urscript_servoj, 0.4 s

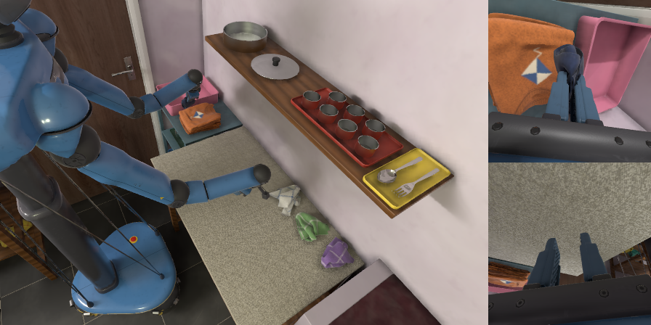R joints 13 30 66 26 -109 -133, 573 -233 136, -13 45 -88, -82 -54 -16, 29. L joints 7 34 72 -30 -99 -15, 628 389 201, 2 50 -87, 4 87 50, 10. Torso joints 765. Base. Camera 141 -834 1147, 40 53 -75, 85 -53 7
servoj([0.2223, 0.5268, 1.1558, 0.4516, -1.8964, -2.3132]) # right
rq_move(175) # right
servoj([0.1159, 0.5862, 1.2483, -0.5195, -1.7242, -0.2699]) # left
rq_move(227) # left
set_torso([0.765])
set_base([0.000, 0.000, 0.0000])

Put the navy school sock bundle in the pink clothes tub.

servoj([0.2250, 0.5266, 1.1554, 0.4525, -1.8969, -2.3159]) # right
servoj([0.1126, 0.5845, 1.2528, -0.5234, -1.7268, -0.2684]) # left
rq_move(240) # left
set_base([-0.002, 0.102, -0.0005])
